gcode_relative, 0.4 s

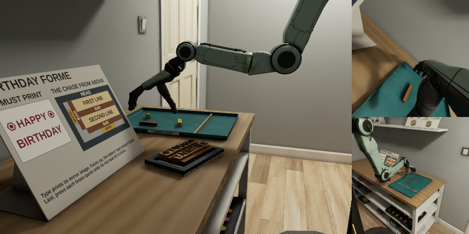R 641 222 71, 4 -2 -100, 95 32 3, 115, tips 19 -30 137, 27 143 138, 5 143 139, -17 143 135. Base. Camera -53 1205 349, 50 -83 -24, -86 -51 0

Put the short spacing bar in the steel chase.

G91 G1 X29.1 Y-21.3 Z-2.7 A1.7 B0.2 C-5.6 S115.2
